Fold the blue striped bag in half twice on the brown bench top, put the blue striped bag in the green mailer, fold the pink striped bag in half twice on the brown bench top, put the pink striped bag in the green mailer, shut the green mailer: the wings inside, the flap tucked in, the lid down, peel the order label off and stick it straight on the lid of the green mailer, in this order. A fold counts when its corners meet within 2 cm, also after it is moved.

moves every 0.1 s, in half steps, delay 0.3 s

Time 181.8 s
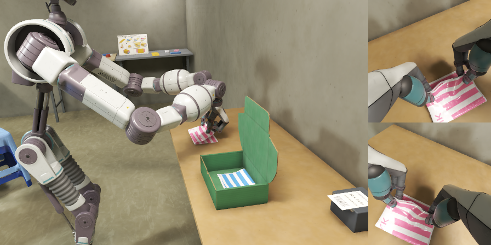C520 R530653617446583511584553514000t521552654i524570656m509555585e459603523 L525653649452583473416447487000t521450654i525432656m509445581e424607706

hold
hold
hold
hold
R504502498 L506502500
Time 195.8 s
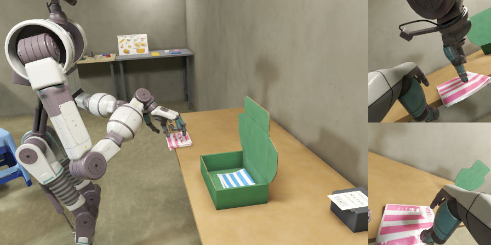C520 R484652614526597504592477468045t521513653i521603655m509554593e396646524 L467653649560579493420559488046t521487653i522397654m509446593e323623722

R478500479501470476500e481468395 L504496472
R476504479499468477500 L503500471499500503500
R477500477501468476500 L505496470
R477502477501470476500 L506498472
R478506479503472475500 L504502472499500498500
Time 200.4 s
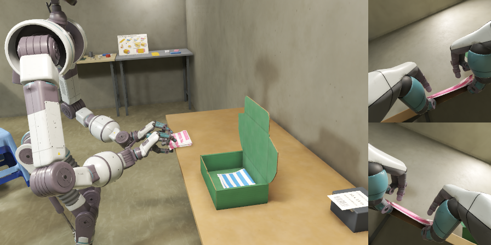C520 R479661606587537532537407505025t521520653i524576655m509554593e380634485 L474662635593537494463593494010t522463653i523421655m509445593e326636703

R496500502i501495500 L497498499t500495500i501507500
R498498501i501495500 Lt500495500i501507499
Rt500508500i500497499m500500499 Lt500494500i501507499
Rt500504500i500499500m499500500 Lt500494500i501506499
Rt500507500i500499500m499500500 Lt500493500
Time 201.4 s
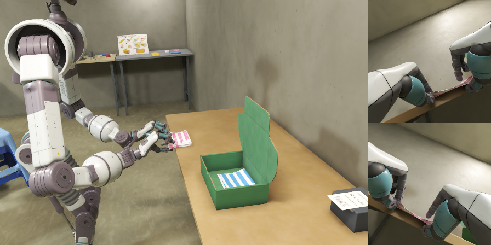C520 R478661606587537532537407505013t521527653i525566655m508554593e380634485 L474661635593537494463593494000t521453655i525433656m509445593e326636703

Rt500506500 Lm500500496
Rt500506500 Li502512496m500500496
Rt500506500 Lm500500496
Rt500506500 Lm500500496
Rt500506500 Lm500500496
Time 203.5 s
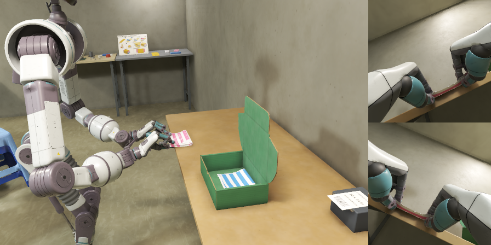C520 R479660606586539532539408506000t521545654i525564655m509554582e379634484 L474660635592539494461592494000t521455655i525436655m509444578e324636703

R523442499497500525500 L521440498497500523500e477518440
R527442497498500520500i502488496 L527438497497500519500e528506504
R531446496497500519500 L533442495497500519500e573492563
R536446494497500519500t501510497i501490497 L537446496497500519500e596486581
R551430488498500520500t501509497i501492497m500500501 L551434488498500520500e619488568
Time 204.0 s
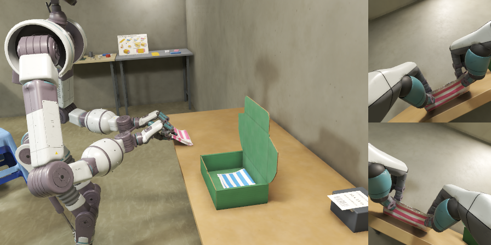C520 R483649606578554531555417508000t521545654i525564655m509556579e381632481 L478649635583555493445583492000t521455655i525436655m509444578e317639691

R563420480498500520500t501510497i502491497 L565420480498500520500e639492549
R573410477498498520500i501492497m500499502 L574412476498500522500
R574414476496498521500 L574416476497502523500
R571416479498500520500t501513497i501491497m500499500e600444485 L571416477496502521500
R564424482497500519500i502490497m500500499 L563424480497500519500
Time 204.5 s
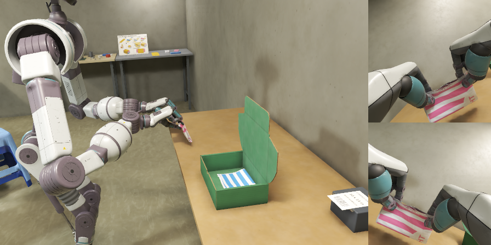C520 R495631603567568529569428510000t521544654i526562654m509556579e399625477 L491631632573568492431572490000t521455655i525436655m509444578e350637707

R549442486498500516500t501515496i502489496 L548442485497500514500
R532460489m500501499 L532460489498500510500
R515480494500500504500t501512496i501489496 L516480496e535490501
Rt501508497i501492497 Le516494507
Rt501507498m500499502
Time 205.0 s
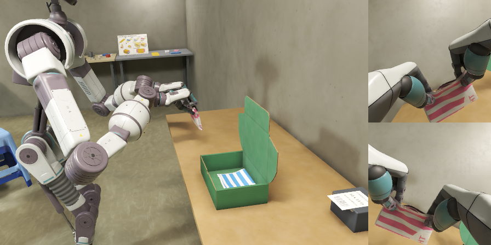C520 R511614598555579527580441512000t521545654i525564655m509555579e418613475 L506614627561579490421560488000t521454655i525436655m509444578e378634705

R498502501m500499503
Ri501492498m500499504
hold
hold
Rm500500501
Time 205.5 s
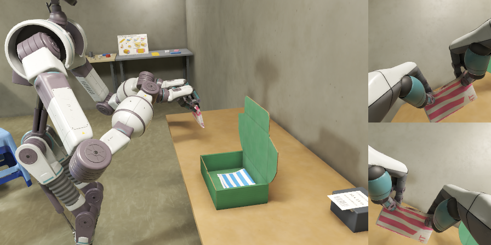C520 R512612598554579527580441512000t521546654i525565655m509555581e419613475 L507612627560579489420559488000t521454655i525436655m509444578e380633705

hold
B500498500
B500495500
B500492500
B501489500
B501486500
B501482500
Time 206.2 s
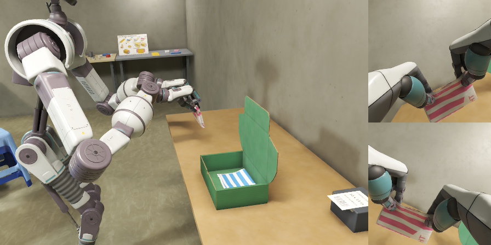C520 R512612597554579527580441512000t521545654i525564655m509555584e419613474 L507612627560579489420559488000t521454655i525436655m509444578e380633705

B501479500
B501477500
B501475500
B501472500
B501469500
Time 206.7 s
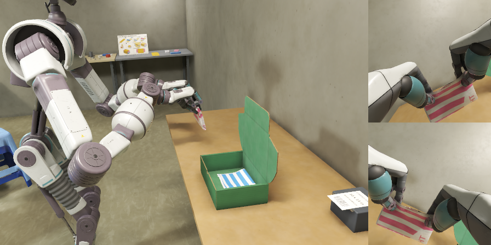C520 R513612590554579527580441512000t521545654i525564655m509555584e421613467 L509612619560579489420559488000t521454655i525436655m509444578e381633697

B501467500
B501465500
B502463500
B502462500
B502461500
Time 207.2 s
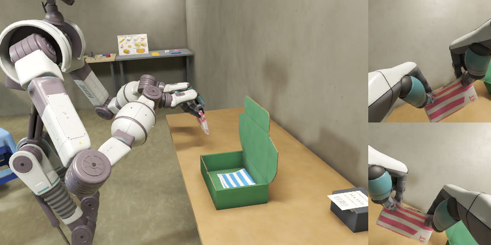C520 R516612576554579527580441512000t521545654i525564655m509555584e424613453 L511612605560579489420559488000t521454655i525436655m509444578e384633683

B501460500
B502458501
B502458501
B502457500
B501457500
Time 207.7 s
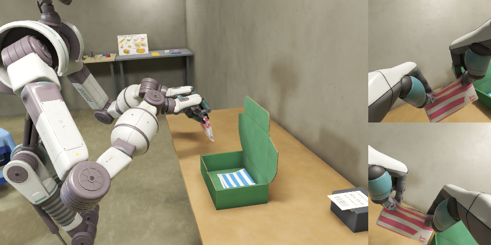C520 R520612557554579527580441512000t521545654i525564655m509555584e427613434 L515612586560579489420559488000t521454655i525436655m509444578e388633664

B502457500
B502458500
B502459500
B501459500
B501460500
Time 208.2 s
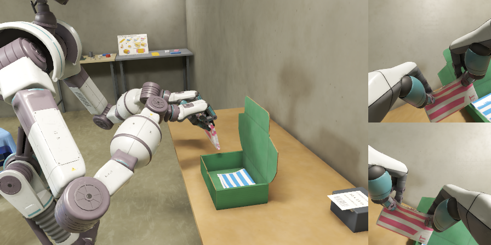C520 R524612533554579527580441512000t521545654i525564655m509555584e432613408 L519612562560579490420559488000t521454655i525436655m509444578e392633639

B502461500
B502463500
B502464500
B501466500
B501469500
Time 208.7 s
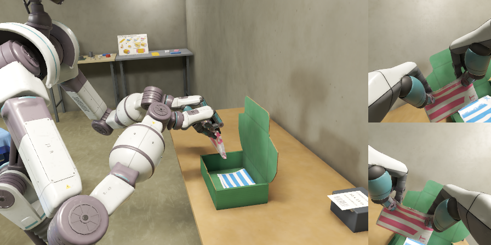C520 R528612513554579527580441512000t521545654i525564655m509555584e436613389 L523612542560579490420559488000t521454655i525436655m509444578e396633619

B501471500
B501473500
B501476500
B501479500
B501482500
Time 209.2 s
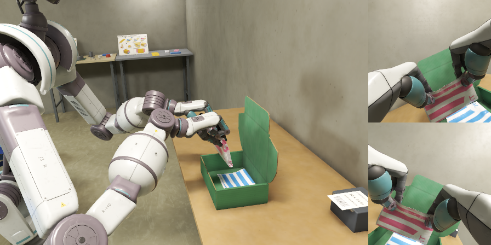C520 R531612497554579527580441512000t521545654i525564655m509555584e439613373 L526612526560579490420559488000t521454655i525436655m509444578e399633603

B501484500
B500488500
B500491500
B500494500
hold
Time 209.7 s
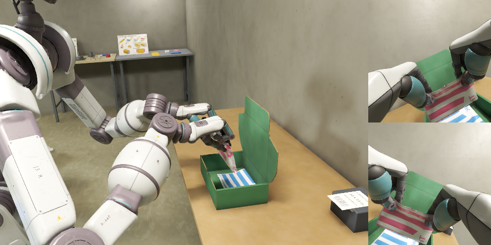C520 R533612488554579527580441512000t521545654i525564655m509555584e440613364 L528612517560579490420559488000t521454655i525436655m509444578e401633595

hold
hold
R511504511501500497500 L511504511501500497500
R525510520501500493500 L525510520501500493500
R549524530502498488500 L547524530502498488500
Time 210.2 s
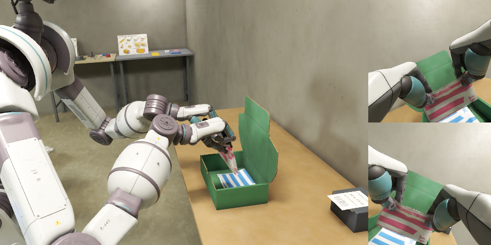C520 R533612486554579527580441512000t521545654i525564655m509555584e441613363 L528612515560579490420559488000t521454655i525436655m509444578e401633593

R566534533502498484500e508526540 L564534534502498484500e491502499
R574546528501498482500t501508498e502528542 L572546527501500482500e495508489
R570552519503500481500t501509498i501491497m500500499e494532539 L570552519503500481500e497514477
R553560508503500486500t501510498i502490497m500500498 L553562508503500486500e489522468
R534564503502500488500t501511497i502489496m500501497 L534566503502500488500e481524465
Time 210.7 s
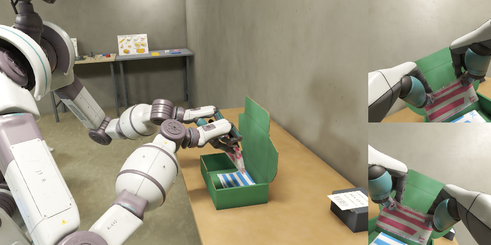C520 R543617492561574529575435512000t521545654i525564655m509555584e442618371 L539617521567574491425566488000t521454655i525436655m509444578e400633593

R515564500501500493500t501512497i502488496m500501497 L513566501
R500564500t501514496i502488496m500501497 L498562501
R481546497499500503500t501513496i501490496 L481544497499500503500
R468530496499500509500t501509497i501492497 L467528494498500510500
R462516492498500516500i501493498m500499502 L460518493498500516500
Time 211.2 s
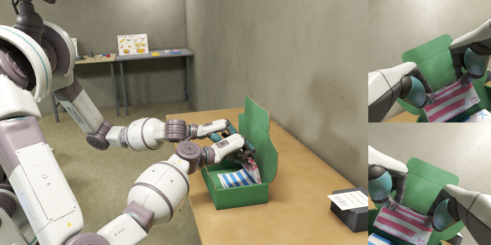C520 R554632494567568530568428511000t521545654i525563655m509556580e437626378 L549632523573568492432572489000t521455655i525436655m509444578e395638586

R461520494498500520500m500499503e507480475 L461520494498500520500e497486529
R465522495495500526500m500499503 L465522495497500525500e507482532
R470528495494500528500t501509498m500500502 L471526497496500528500e514482529
R477530497494500533500t501510498i501492498 L476530495494500533500e523482525
R481534497495500535500t501511497i501491497 L483536496495500535500
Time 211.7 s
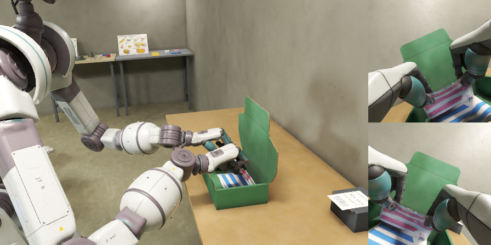C520 R545639493559575529576436512000t521544654i525563655m509555581e436624373 L540640522565575491424564488000t521454655i525436655m509444578e392637590

R489526500495500530500t501512497m500500498 L490528498496500532500
R492522501495500526500i502488496 L493524499497500525500
R496512500t501513496i502487495m500501497 L496512500497500514500
hold
Rt501512496i502489496
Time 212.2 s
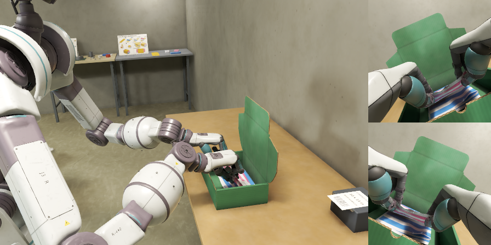C520 R540647492539588525589456514000t521545654i525564655m509555582e441620372 L535647521545588488411544486000t521454655i525436655m509444578e397634594

Rt501508498i501491497
R502500499501500502500t501507498i501492497m500499502
Rm500499503
Rm500499503
Rm500500502
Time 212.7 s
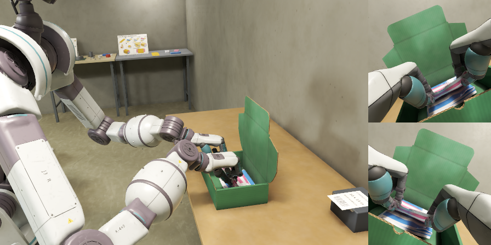C520 R539649492534591524591462514000t521546654i525565655m509556579e443619372 L534649521540591487409538485000t521454655i525436655m509444578e399633594

hold
Rm500500501 L500500500501500502500
R503496501499500503500t501501499i500498499m500499503 L502496499500500504500t501492497i501505498m500501503
R503492501499500507500t501492500i499509501m500499507 L504492500499502507500t501504498i499491500m500502509
R505490502498500510500t501486500i498518500m500500508 L504490500498502510500t501513499i498480501m500501508
R504490500498500510500t501486500i498519500m500500507 L505490502498500512500t501514499i498482499m500502510
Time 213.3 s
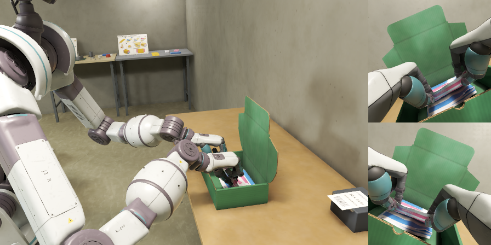C520 R539649492533591525592463514000t521547654i525566655m509555583e443619372 L534649521539591487409538485000t521454655i525436655m509444578e399633594

R505490502498498510500t500491500i499512499 L504490500498500512500i498485499m500500507
R504488500500500511500 L504490500499500509500t500505500i499494499m500501504
R504486500500500511500 L504486500499500509500t500501500m499499502
R503482501498500512500 L504482500498500510500
R502462499 L503460501499500509500
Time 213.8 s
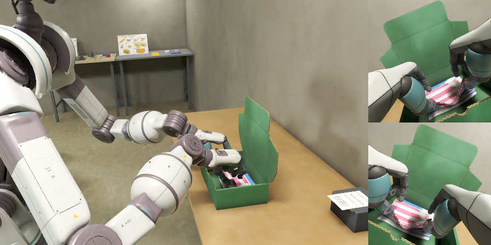C520 R540646492526594523594470515016t522532653i523584655m509554593e448616373 L535647521531594485405529485016t522468653i523417654m509446591e405631595

R499442498500500506500e528474495 L498442501499500507500e532480510
R500428489502500506500e529466486 L498428510496500506500e531476518
R506422478506498508500 L501424523492500506500i500501500e524472527
R521426457513498512500 L506426547485502506500
R535428438521496513500 L514428570476504505500
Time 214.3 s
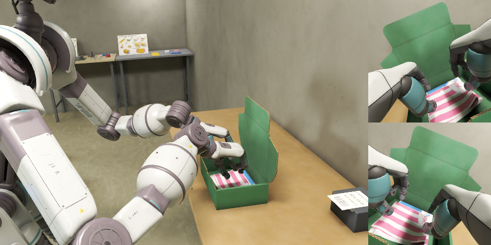C520 R540637492519595523596477515017t521532653i523584655m509554593e454610372 L535637521525596484404523485018t522469653i523415654m508446592e412627597

R545434421526496515500 L519436587470504506500
R547438416528496515500 L520438596468504507500
R549438415530498516500 L521438597468502507500
R549440415530498516500 L523438597467502505500
R551438414530496516500e488446449 L523442597467502505500
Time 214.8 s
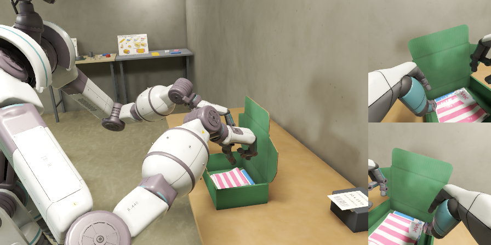C520 R547619479508592537598485515017t521532653i523584655m509554593e454598358 L537620535520592467403515483018t522469653i523416654m508446592e411618610

R551440414530496516500e491450456 L523442597468504507500
R553440420530496516500 L525442593468504507500
R552448433529498514500 L531448580467504505500
R555466475522498511500 L545468540476502504500
R553490519514498507500 L558492498486500502500
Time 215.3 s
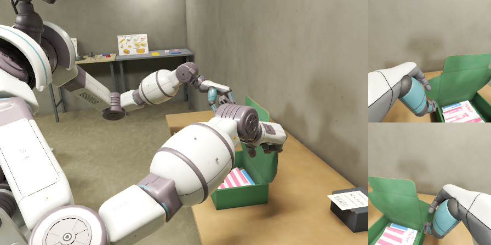C520 R559603458495580559599495515017t521532653i523584655m509554593e451586347 L542604559514580442402505483017t522469653i523416654m508446592e410609620

R542508543 L553506472494500500500
R529512538 L539510473
R512506523 L517506482
hold
hold
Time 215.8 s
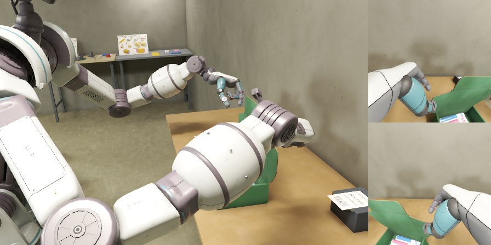C520 R571598458488571570599500516017t521532653i523584655m509554593e458588354 L554599563511570430401500485017t522469653i523416654m508446592e419608616

hold
hold
hold
R497510508500502500500 L504510490
R494518518 L507518480500502500500
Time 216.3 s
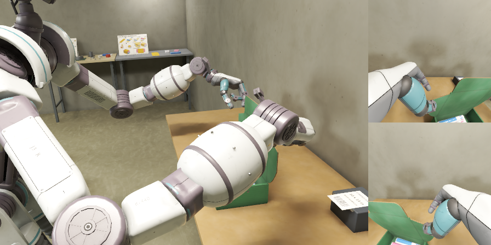C520 R571599460489571570599500516017t521532653i523584655m509554593e459588355 L555599561512571430401501484017t522469653i523416654m508446592e419608615

R493530529500502500500 L509530468
R496534532 L510534466
R496536532 L508534466
R495528526 L504528472
R498514516 L500514485
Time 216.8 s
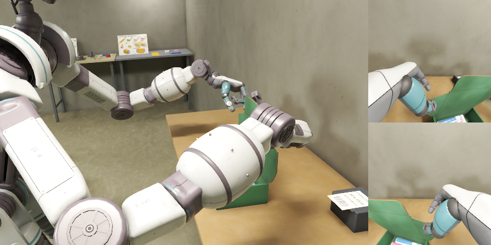C520 R570603464490571570599500515017t521532653i523584655m509554593e459591357 L556603557511571430401500485017t522469653i523416654m508446592e421611612

R499506507
hold
hold
hold
Rt500505500i500498500 Lt500496500i500502500
